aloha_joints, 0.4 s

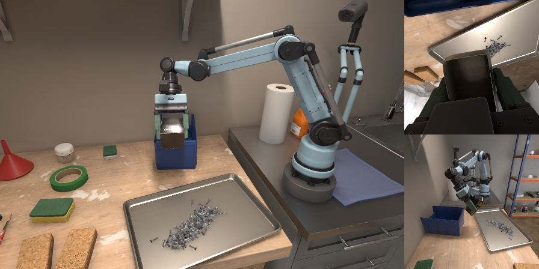R joints -14 34 108 30 103 69, 388 204 190, -34 42 -84, -78 -62 0, 71. Camera -12 715 545, 44 -76 -48, -86 -51 3
[-0.239, 0.585, 1.891, 0.532, 1.806, 1.201, 0.76]

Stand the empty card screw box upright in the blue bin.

[-0.178, 0.573, 1.766, 0.130, 1.637, 1.109, 0.73]
